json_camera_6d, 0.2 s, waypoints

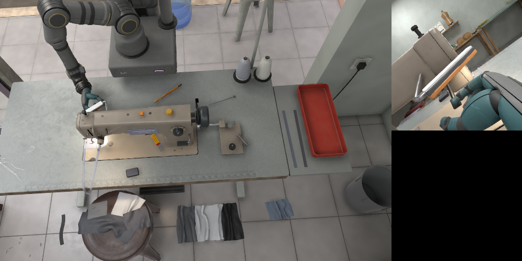R -384 -93 1257, 92 39 -7, -39 86 -32, 13, tips 13 21 104, 13 57 105, 5 37 62. Base. Camera 1942, -2 -42 -91
{"arm": {"position": [-0.384, -0.093, 1.257], "rotation": [0.061, -0.326, -0.943, -0.390, 0.862, -0.323], "gripper": 0.013, "thumb": [0.013, 0.021, 0.104], "index": [0.013, 0.057, 0.105], "middle": [0.005, 0.037, 0.062]}, "base": [0.000, 0.000, 0.000]}

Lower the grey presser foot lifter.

{"arm": {"position": [-0.380, -0.060, 1.271], "rotation": [0.061, -0.326, -0.943, -0.388, 0.863, -0.323], "gripper": 0.014, "thumb": [0.013, 0.021, 0.104], "index": [0.013, 0.059, 0.105], "middle": [0.005, 0.037, 0.062]}, "base": [0.000, 0.000, -0.001]}
